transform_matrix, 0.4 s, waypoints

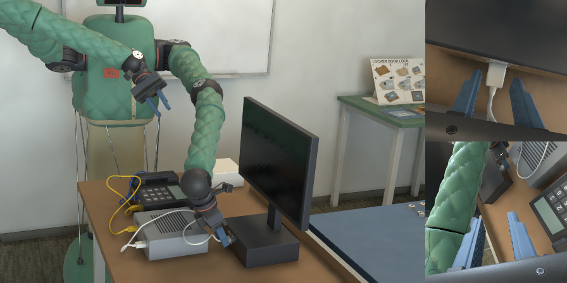R 733 73 343, 69 38 -62, -14 -76 -63, 29. L 1074 200 40, -5 44 -90, 99 12 0, 36. Base. Camera 2467 -238 828, -91 26 -32, 25 97 5
right matrix: 0.710 -0.144 0.690 0.733 -0.524 -0.762 0.381 0.073 0.471 -0.632 -0.616 0.343; gripper: 0.029
left matrix: -0.104 0.993 -0.052 1.074 0.891 0.116 0.439 0.200 0.442 -0.001 -0.897 0.040; gripper: 0.036
base: 0.000 0.000 0.000

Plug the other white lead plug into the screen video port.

left matrix: -0.103 0.993 -0.051 1.070 0.891 0.115 0.439 0.176 0.442 0.000 -0.897 0.095
